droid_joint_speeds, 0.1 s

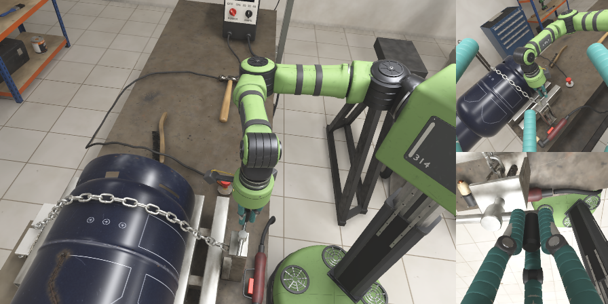R joints 80 52 -76 108 -95 97 78, 462 -222 1098, 2 1 -100, -39 -92 -2, 16. L joints 68 44 -7 122 -59 67 5, 334 85 1503, 9 -99 -7, -99 -9 8, 102. Torso joints 864. Camera 776 39 1765, -45 -50 -74, -78 62 6

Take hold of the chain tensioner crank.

[0.03, -0.15, 0.00, -0.38, -0.04, 0.00, -0.24, 0.93, -0.01, 0.00, 0.01, -0.01, 0.01, 0.01, -0.02, 0.00, 0.000]
